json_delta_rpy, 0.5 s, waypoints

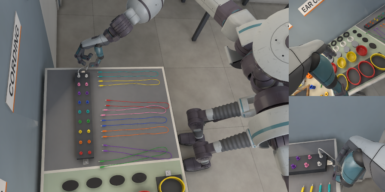R 803 -253 16, 17 56 -81, 96 -30 0, 2, tips 24 42 133, 27 74 136, 8 54 93. L 435 518 252, 0 0 -100, -100 0 0, 119, tips 21 14 152, 30 -130 154, 6 -130 154. Base. Camera 805 437 1068, -22 -44 -87, -98 11 19

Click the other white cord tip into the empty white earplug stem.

{"right": {"position": {"x": 1.1, "y": 2.6, "z": -15.6}, "rotation": {"roll": 0.0, "pitch": 0.0, "yaw": -0.1}, "grip": 0.00, "thumb": {"thumb_x": 0.0, "thumb_y": 5.0, "thumb_z": 0.0}, "index": {"index_x": 0.0, "index_y": -5.0, "index_z": 0.0}, "middle": {"middle_x": -0.3, "middle_y": 0.1, "middle_z": -0.2}}, "left": {"position": {"x": -0.1, "y": -0.1, "z": 0.1}}, "base": {"forward": -0.1, "left": -0.1, "turn_left": 0.0}}
